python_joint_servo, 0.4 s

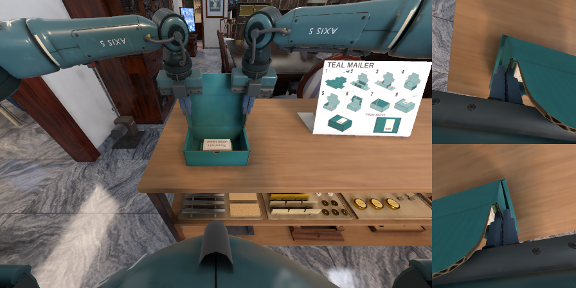R joints 121 23 -110 84 -70 81 59, 528 -98 999, 18 0 -98, -5 -100 -1, 2. L joints 113 25 -99 85 -79 88 62, 527 93 996, 19 0 -98, 4 -100 1, 2. Torso joints 291. Base. Head 0 42. Camera 112 0 1225, 74 0 -67, 0 -100 0
right.servo_j([2.105, 0.404, -1.913, 1.466, -1.227, 1.421, 1.033])
right.gripper.move(0.002)
left.servo_j([1.971, 0.428, -1.720, 1.478, -1.377, 1.529, 1.077])
left.gripper.move(0.002)
torso.move(0.291)
base.move(0.000, 0.000, 0.000)
head.move(-0.001, 0.733)

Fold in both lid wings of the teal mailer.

right.servo_j([2.226, 0.512, -2.046, 1.979, -1.669, 1.153, 1.518])
right.gripper.move(0.000)
left.servo_j([2.033, 0.570, -1.835, 1.985, -1.790, 1.312, 1.506])
left.gripper.move(0.000)
